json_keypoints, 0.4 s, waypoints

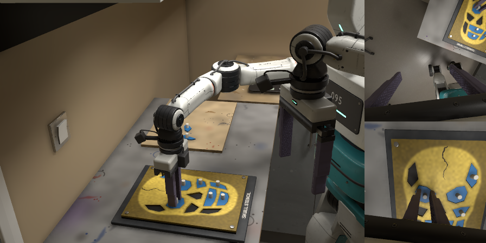R 584 -69 37, 1 0 -100, -59 -81 0, 23. L 374 234 289, 0 0 -100, 0 -100 0, 128. Base. Camera 754 873 779, -19 -87 -46, -97 24 -6
{"right": {"points": [582.9, -68.7, 157.2, 596.3, -51.9, 37.2, 571.1, -86.3, 37.2]}, "left": {"points": [373.7, 234.0, 409.3, 373.9, 159.8, 289.4, 373.6, 307.8, 289.2]}, "base": [0.0, 0.0, 0.000]}

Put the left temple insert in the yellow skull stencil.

{"right": {"points": [583.5, -72.8, 181.7, 595.9, -55.1, 61.8, 570.6, -89.4, 61.7]}, "left": {"points": [373.8, 233.9, 409.3, 374.0, 159.8, 289.4, 373.7, 307.8, 289.2]}, "base": [-0.1, 0.1, 0.000]}
